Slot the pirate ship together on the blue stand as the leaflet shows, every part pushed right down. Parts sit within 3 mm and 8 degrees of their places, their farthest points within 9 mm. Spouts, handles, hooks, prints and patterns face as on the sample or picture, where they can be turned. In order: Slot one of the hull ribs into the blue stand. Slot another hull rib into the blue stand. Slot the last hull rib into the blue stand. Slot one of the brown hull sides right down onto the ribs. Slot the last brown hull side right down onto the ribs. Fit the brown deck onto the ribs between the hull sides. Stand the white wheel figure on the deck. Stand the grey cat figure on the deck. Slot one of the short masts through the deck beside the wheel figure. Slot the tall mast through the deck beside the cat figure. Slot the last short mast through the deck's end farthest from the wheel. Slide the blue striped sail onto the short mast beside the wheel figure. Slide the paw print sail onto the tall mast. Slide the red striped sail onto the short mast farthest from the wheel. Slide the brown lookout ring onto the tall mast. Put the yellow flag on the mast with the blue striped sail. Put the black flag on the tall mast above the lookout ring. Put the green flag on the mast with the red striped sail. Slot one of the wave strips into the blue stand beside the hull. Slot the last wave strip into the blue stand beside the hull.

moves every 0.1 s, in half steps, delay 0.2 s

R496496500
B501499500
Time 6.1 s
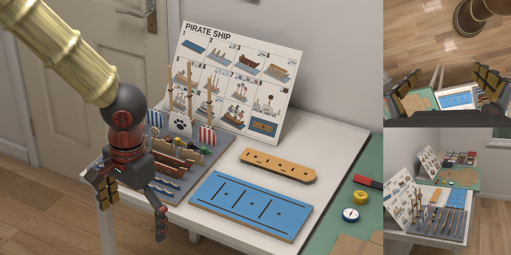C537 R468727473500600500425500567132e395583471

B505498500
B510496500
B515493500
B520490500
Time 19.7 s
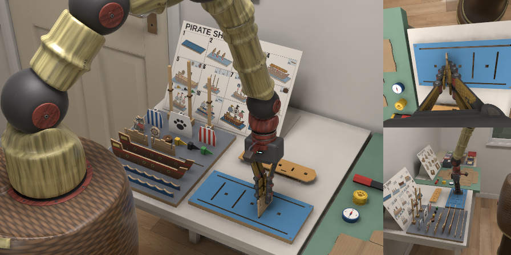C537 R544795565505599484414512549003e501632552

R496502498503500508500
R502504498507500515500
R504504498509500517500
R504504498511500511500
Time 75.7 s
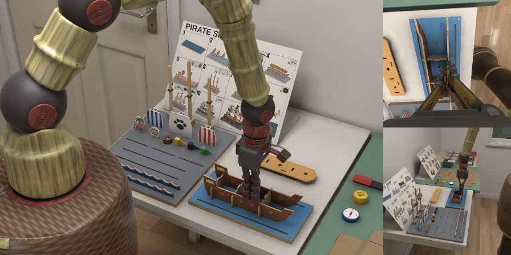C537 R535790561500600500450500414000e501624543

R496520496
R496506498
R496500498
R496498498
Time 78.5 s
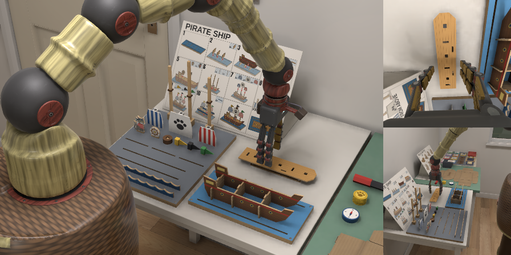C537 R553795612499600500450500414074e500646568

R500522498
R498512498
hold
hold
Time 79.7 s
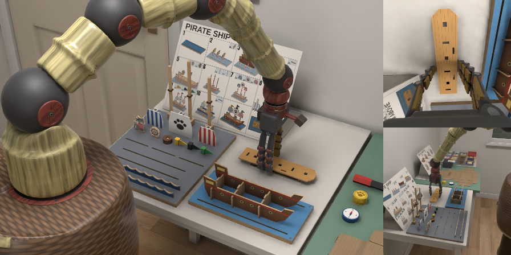C537 R553801612499600500450499414064e501650569

R498494498
R498482498
R497466494
R488444479502500498500
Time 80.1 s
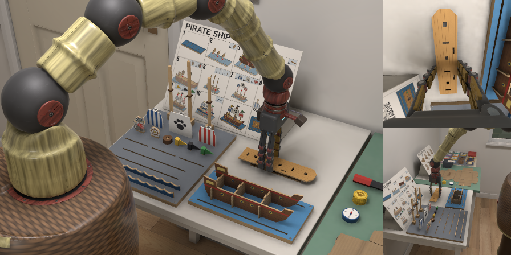C537 R553800612499600500450499414057e501650569

R475428460502500498500
R461428437504500498500
R451442418506500498500
R444456405506500497500
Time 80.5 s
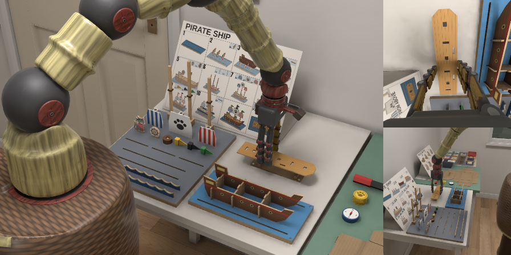C537 R551791608501600501450502414057e499639566

R444460403506500497500
R442464405506500498500
R443468407506500498500
R452486422504500498500
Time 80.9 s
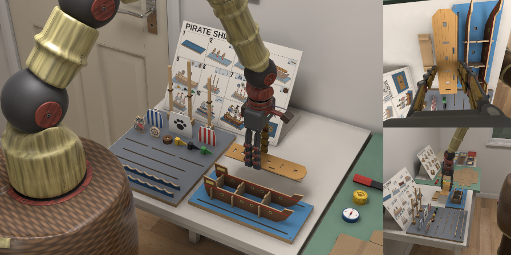C537 R540781590504600507450508414057e493621554

R463506439502500498500
R479522466
R493524489
R498514500
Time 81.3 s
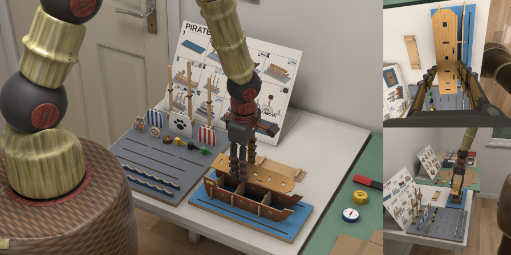C537 R530778574506599510450512414057e490613544

R498504500
hold
hold
hold
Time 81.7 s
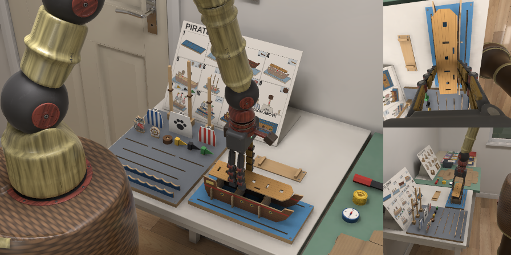C537 R530782573505599510450511414057e491616545

hold
R500504500
R498508498
R497506494
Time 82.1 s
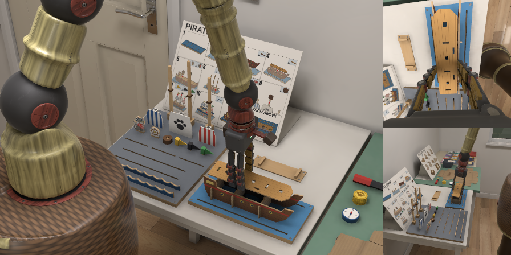C537 R529782572506599510450512414057e491616545

R495500492500500500500
R494504496496500504500
R496514498489500507500
R500520504484500505500
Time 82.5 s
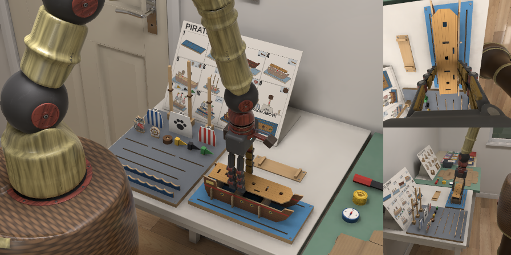C537 R529783572506599510450511414057e491617544

R498520506480500500500
R498514504486500497500
R498508500
R498502496
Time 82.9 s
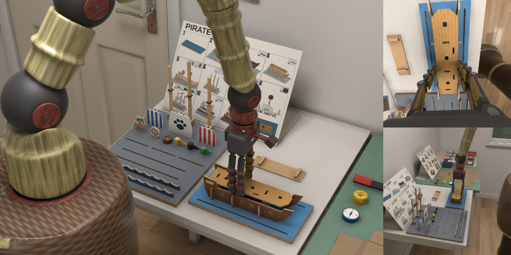C537 R529787572502600500450501414057e494621551

R502500494
R504498494
R506498495
R504500496500500502500
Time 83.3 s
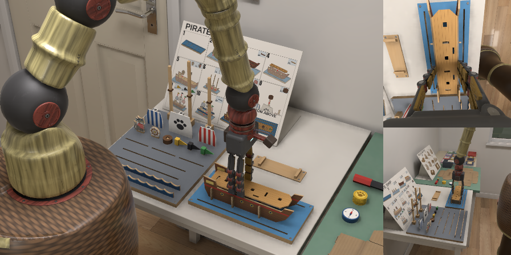C537 R529789572503600498449500414057e494622552

R502502498
R498502498
R496502500502500500500
R494502502
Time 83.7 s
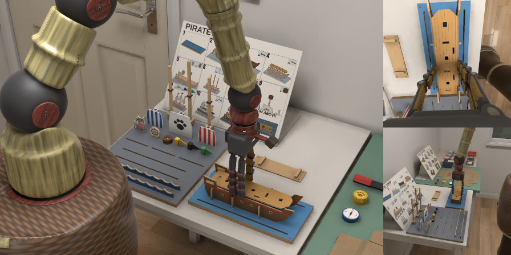C537 R530789572502600498450499414057e495623552

R494502502
R492502503
R490502503500500502500
R494502502502500504500
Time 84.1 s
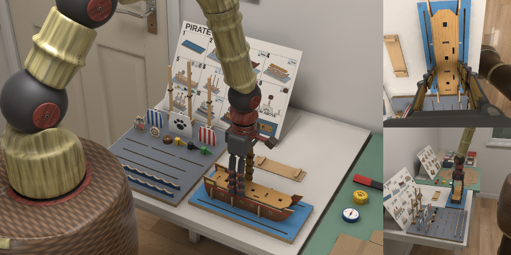C537 R529789572502600499450500414057e495622552

R498500498503500506500
R500500496
R502500496
R502500496
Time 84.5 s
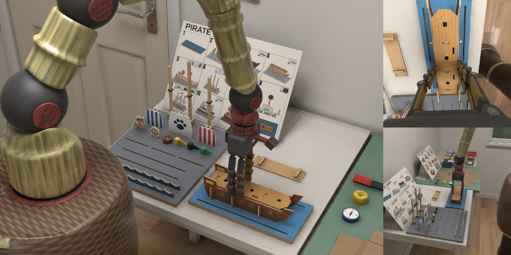C537 R529789573499600500450499414058e496623551

R502500496
hold
R500500498500500500510
R500498498500500498507
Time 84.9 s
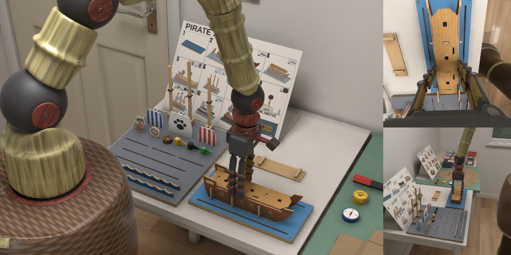C537 R529789573499600500450499414057e496623551

hold
hold
hold
hold
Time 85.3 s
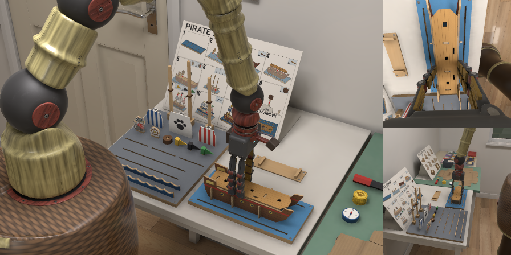C537 R529789573499600500450500414060e496623551

R498496500
R492486501
R488474503498500500481
R490476503
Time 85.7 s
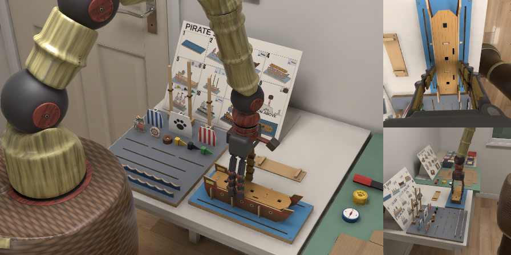C537 R529789572499600500450500414065e496623551

hold
hold
hold
hold
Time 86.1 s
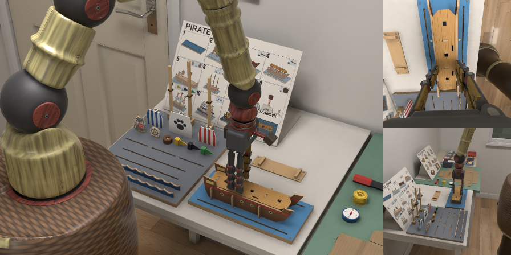C537 R528786573499600499450499414046e494620551

R498498498
R498504498
R498512498
R498518498
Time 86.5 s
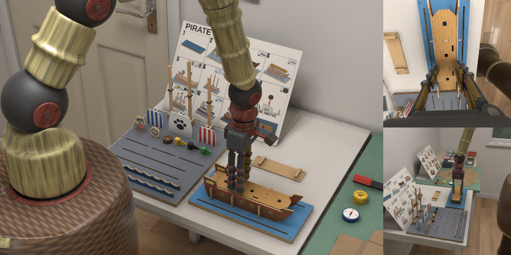C537 R528787573499600499450499414046e494620551

R498520500
R498522500
R498528498500500500497
R500530494
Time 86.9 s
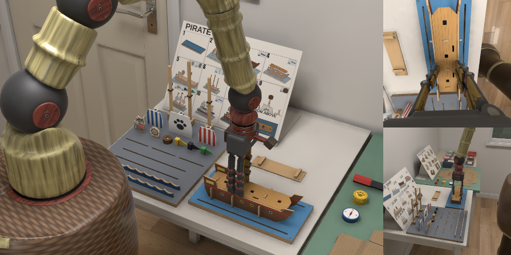C537 R528789573500600500450500414046e495623552

R505530490
R507530489
R507530487
hold
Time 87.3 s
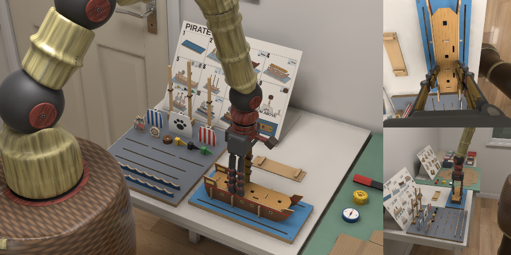C537 R529789573499600499449499414046e496624552

hold
R499530492
R494526496502498498503
R492514495
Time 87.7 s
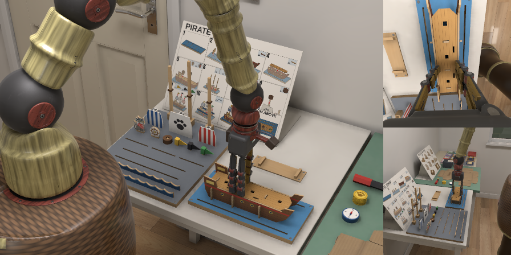C537 R529789573499600499449498414045e497624552

R492502495
R494498496
hold
hold
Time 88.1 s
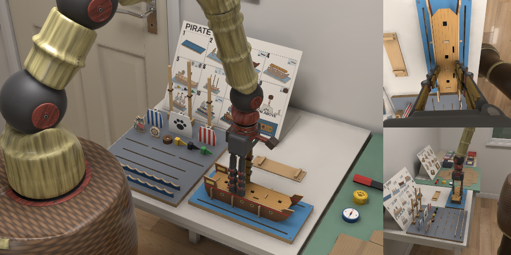C537 R529789573499600499449499414044e496624552

hold
hold
hold
hold
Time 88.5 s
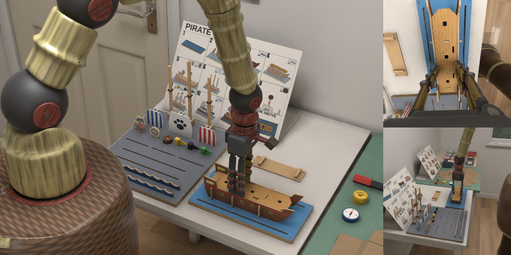C537 R529789573500600500450500414048e496623551

hold
R496488500
R494472503500500500467
R485452517
